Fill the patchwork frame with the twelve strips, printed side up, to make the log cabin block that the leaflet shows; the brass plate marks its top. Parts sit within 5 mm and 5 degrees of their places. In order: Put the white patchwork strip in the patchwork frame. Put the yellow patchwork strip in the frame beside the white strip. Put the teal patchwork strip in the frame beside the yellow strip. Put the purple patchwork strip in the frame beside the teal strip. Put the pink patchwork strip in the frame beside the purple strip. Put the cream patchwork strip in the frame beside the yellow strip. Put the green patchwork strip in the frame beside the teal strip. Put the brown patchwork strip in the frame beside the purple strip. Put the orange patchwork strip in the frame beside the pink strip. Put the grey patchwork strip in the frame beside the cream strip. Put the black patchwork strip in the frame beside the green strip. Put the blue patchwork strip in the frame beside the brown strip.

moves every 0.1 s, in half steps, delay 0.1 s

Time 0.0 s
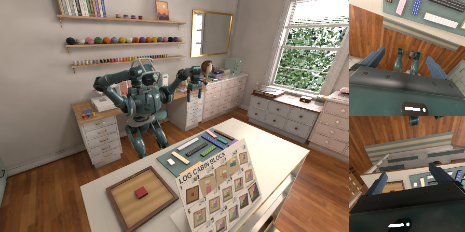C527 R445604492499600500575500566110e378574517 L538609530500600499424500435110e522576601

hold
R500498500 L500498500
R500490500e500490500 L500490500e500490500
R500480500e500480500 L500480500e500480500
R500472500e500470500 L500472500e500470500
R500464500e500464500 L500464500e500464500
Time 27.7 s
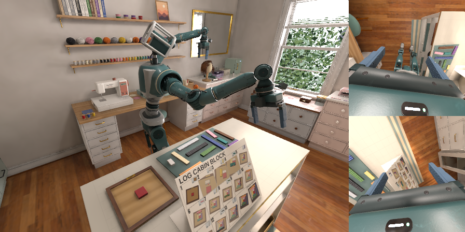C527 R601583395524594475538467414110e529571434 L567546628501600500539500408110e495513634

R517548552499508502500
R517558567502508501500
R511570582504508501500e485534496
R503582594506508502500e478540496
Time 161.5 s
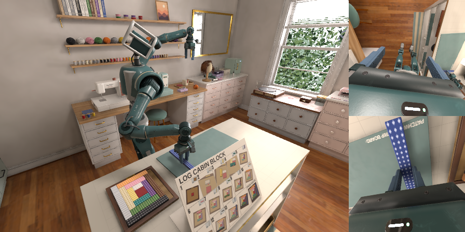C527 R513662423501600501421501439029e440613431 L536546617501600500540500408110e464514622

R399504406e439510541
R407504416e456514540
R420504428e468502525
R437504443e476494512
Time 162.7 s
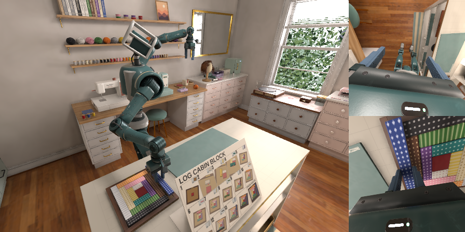C527 R483664395500600500420500439029e424615442 L536546617501600500540500408110e464513622

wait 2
R503508505
R504514507
R503518505
R501516502
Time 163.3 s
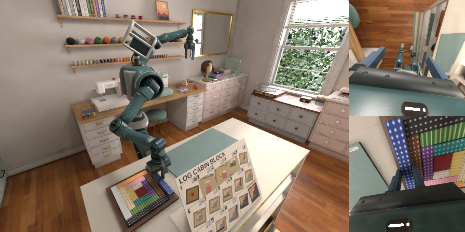C527 R483665395500600500421500439029e424615443 L536546617501600500540500408110e464513622

R500516500
R500514500
R498512499
R495508496498500501500
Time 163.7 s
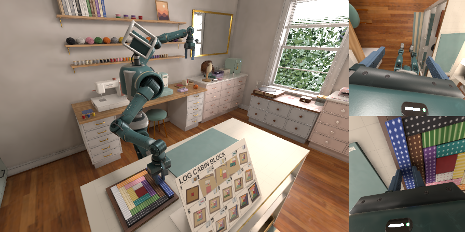C527 R483669396500600500420500439029e424616443 L536546617501600500540500408110e464513622

hold
R496502499500500500500
R498502499
R500504500
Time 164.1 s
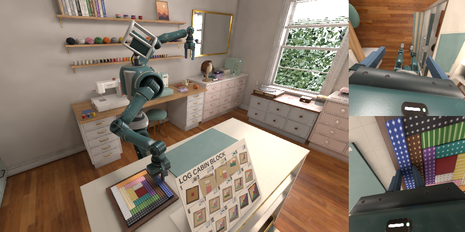C527 R482670395500600500420500439029e424616444 L536547617501600500540500408110e464513622

R501504498
R500504500500500500514
hold
R500500500
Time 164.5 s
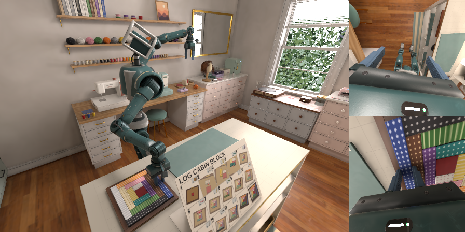C527 R482671395500600500420500439030e424617444 L536546617501600500540500408110e464513622

hold
hold
hold
R500492500
R500478500500500500540
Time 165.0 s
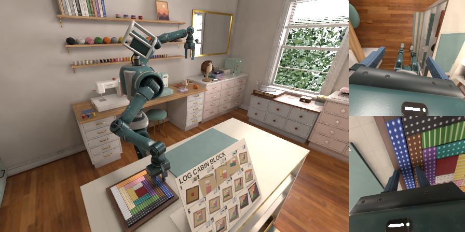C527 R482671395500600500420500439043e424616444 L536547617501600500540500408110e464513622

R499456504500500500540
R497438510500500500540
R495422528500500500540e483484502
R492412545500500500540e477486508
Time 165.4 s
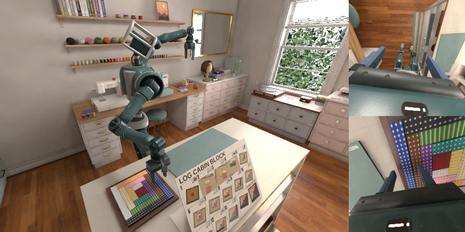C527 R482660397500600499420500439069e421613443 L536546617501600500540500408110e464513622

R489410561500500500537e474486512
R488418567
R489438561
R491460549
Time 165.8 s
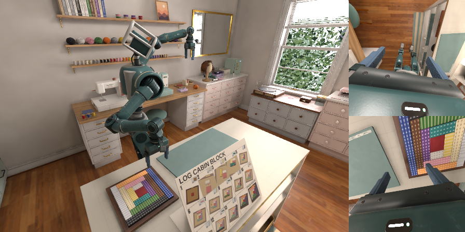C527 R480642410500600499421499439105e416610446 L536546617501600500540500408110e464513622

R494480529
hold
hold
hold
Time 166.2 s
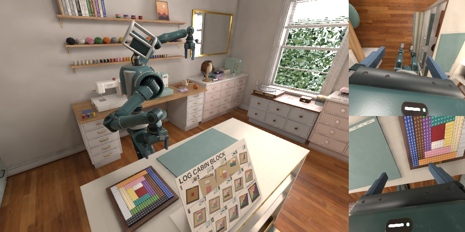C527 R479638415500600499421499439110e415610446 L536546617501600500540500408110e464513622

hold
hold
hold
hold
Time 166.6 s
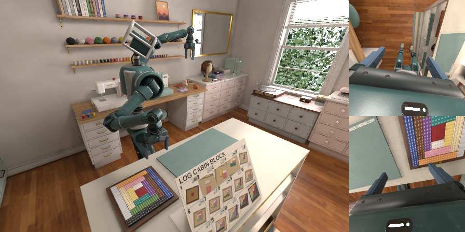C527 R479638415500600500421500439110e415610446 L536546617501600500540500408110e464513622

hold
hold
hold
hold
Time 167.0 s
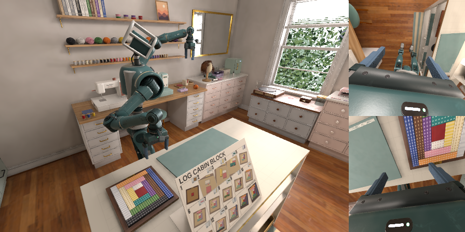C527 R479638415500600500421500439110e415610446 L536546617501600500540500408110e464513622

done
